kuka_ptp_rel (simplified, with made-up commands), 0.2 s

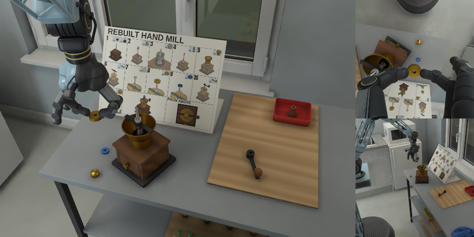R joints 7 25 22 110 -13 47 -78, 657 110 195, 1 0 -100, -17 99 0, 25, tips 0 -26 158, 30 95 176, 0 22 160, -30 95 176. Torso joints 520. Base. Camera 107 -351 769, 70 28 -66, 35 -94 -3

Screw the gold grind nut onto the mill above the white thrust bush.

PTP_REL {A1 5.79, A2 -0.56, A3 3.99, A4 -1.60, A5 -0.80, A6 2.79, A7 -17.92}
GRIP(10.1)
